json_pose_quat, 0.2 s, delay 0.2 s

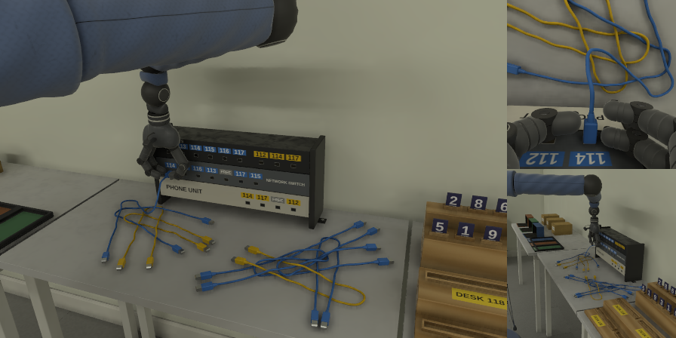R 820 -69 117, 9 6 -99, 7 100 7, 21, tips 0 -23 159, 15 21 160, -15 21 160. Base. Camera -197 -680 624, 87 29 -39, 30 -95 -4
{"arm": {"position": [0.820, -0.069, 0.117], "rotation": [0.046, 0.037, 0.998, 0.031], "gripper": 0.021, "thumb": [0.000, -0.023, 0.159], "index": [0.015, 0.021, 0.160], "middle": [-0.015, 0.021, 0.160]}, "base": [0.000, 0.000, 0.000]}

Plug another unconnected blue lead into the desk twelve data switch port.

{"arm": {"position": [0.767, -0.076, 0.160], "rotation": [0.046, 0.071, 0.996, 0.029], "gripper": 0.035, "thumb": [0.000, -0.031, 0.159], "index": [0.015, 0.029, 0.160], "middle": [-0.015, 0.029, 0.160]}}
